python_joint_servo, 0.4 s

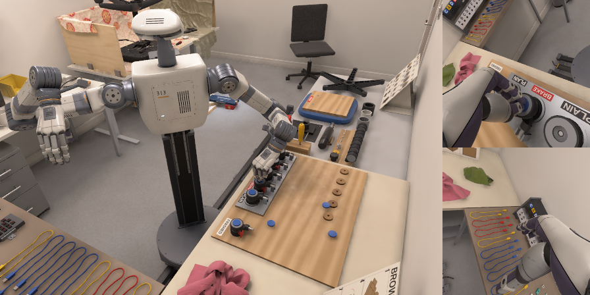R joints 26 86 18 130 91 -98 39, 375 -367 416, 0 0 -100, 100 0 0, 96, tips 15 -12 123, 21 106 124, 4 106 125, -13 107 122, -28 104 102. L joints -19 45 15 127 80 -85 -54, 328 291 88, 1 1 -100, -28 96 0, 0, tips 15 -44 124, 23 -51 125, 6 -48 124, -10 -40 60, -21 -40 54. Torso joints 730. Base. Camera 1268 -71 959, -80 17 -58, 25 97 -5
right.servo_j([0.449, 1.494, 0.313, 2.274, 1.589, -1.709, 0.686])
right.gripper.move(0.096)
right.move_thumb(0.015, -0.012, 0.123)
right.move_index(0.021, 0.106, 0.124)
right.move_middle(0.004, 0.106, 0.125)
right.move_ring(-0.013, 0.107, 0.122)
right.move_little(-0.028, 0.104, 0.102)
left.servo_j([-0.328, 0.792, 0.266, 2.209, 1.397, -1.481, -0.938])
left.gripper.move(0.000)
left.move_thumb(0.015, -0.044, 0.124)
left.move_index(0.023, -0.051, 0.125)
left.move_middle(0.006, -0.048, 0.124)
left.move_ring(-0.010, -0.040, 0.060)
left.move_little(-0.021, -0.040, 0.054)
torso.move(0.730)
base.move(0.000, 0.000, 0.000)

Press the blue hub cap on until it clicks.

right.servo_j([0.452, 1.500, 0.312, 2.270, 1.594, -1.705, 0.683])
left.servo_j([-0.316, 0.795, 0.254, 2.220, 1.397, -1.486, -0.913])
left.move_thumb(0.017, -0.063, 0.116)
left.move_index(0.021, -0.044, 0.122)
left.move_middle(0.005, -0.041, 0.120)
left.move_ring(-0.010, -0.041, 0.057)
left.move_little(-0.021, -0.041, 0.052)
torso.move(0.728)
